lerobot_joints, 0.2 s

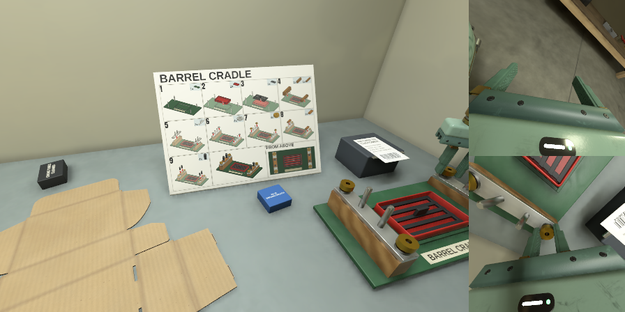R joints 115 76 -91 62 -134 122 165, 491 -634 915, 0 -1 -100, 66 76 0, 25. L joints -1 25 -47 34 78 -77 44, -113 357 383, -86 -8 -51, -27 91 31, 110. Torso joints 187. Base. Head -14 34. Camera 222 -21 1237, 80 -20 -56, -25 -97 0
{"right_j1.pos": 115.4, "right_j2.pos": 75.7, "right_j3.pos": -90.8, "right_j4.pos": 62.1, "right_j5.pos": -134.3, "right_j6.pos": 122.0, "right_j7.pos": 165.1, "right_grip.pos": 23, "left_j1.pos": -0.6, "left_j2.pos": 25.0, "left_j3.pos": -46.7, "left_j4.pos": 33.6, "left_j5.pos": 77.9, "left_j6.pos": -76.9, "left_j7.pos": 44.1, "left_grip.pos": 100, "t1.pos": 186.9, "forward.pos": 0.0, "left.pos": 0.0, "turn_left.pos": 0.0, "pan.pos": -14.2, "tilt.pos": 34.3}

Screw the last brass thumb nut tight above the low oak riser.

{"right_j1.pos": 115.4, "right_j2.pos": 75.7, "right_j3.pos": -90.8, "right_j4.pos": 62.2, "right_j5.pos": -134.3, "right_j6.pos": 122.0, "right_j7.pos": 165.2, "right_grip.pos": 18, "left_j1.pos": -0.7, "left_j2.pos": 25.1, "left_j3.pos": -46.7, "left_j4.pos": 33.7, "left_j5.pos": 77.9, "left_j6.pos": -76.9, "left_j7.pos": 44.2, "left_grip.pos": 100, "t1.pos": 186.8, "forward.pos": 0.0, "left.pos": 0.0, "turn_left.pos": 0.0, "pan.pos": -14.2, "tilt.pos": 34.3}
